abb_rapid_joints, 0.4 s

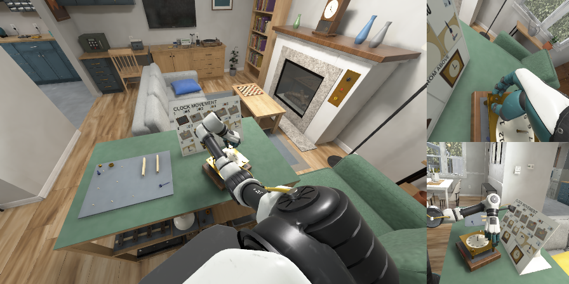R joints 29 15 72 -24 -113 101, 449 -450 97, 0 0 -100, -47 -89 0, 16, tips 11 30 124, 22 60 125, 8 62 125, -10 43 56, -22 42 51. Torso joints 444. Base. Head -35 46. Camera 59 -51 698, 57 -40 -72, -58 -81 0
MoveAbsJ [29.4,15.0,72.1,-24.0,-113.3,101.4], vmax, fine, tool0;
g_MoveTo 16.2;
Set_thumb [10.9,30.2,123.7];
Set_index [22.1,60.4,125.1];
Set_middle [7.9,62.3,125.3];
Set_ring [-10.3,42.6,55.8];
Set_little [-21.8,41.6,50.7];
Set_torso [444.0];
Set_base [0.0,0.0,0.0];
Set_head [-35.5,45.8];

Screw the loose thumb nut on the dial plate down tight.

MoveAbsJ [29.4,15.0,72.2,-23.9,-113.5,101.4], vmax, fine, tool0;
g_MoveTo 1.8;
Set_thumb [14.1,39.5,121.3];
Set_index [21.5,55.3,123.6];
Set_middle [6.9,57.6,123.8];
Set_ring [-10.5,42.8,55.8];
Set_little [-21.1,40.8,51.2];
Set_base [-0.1,0.0,0.0];
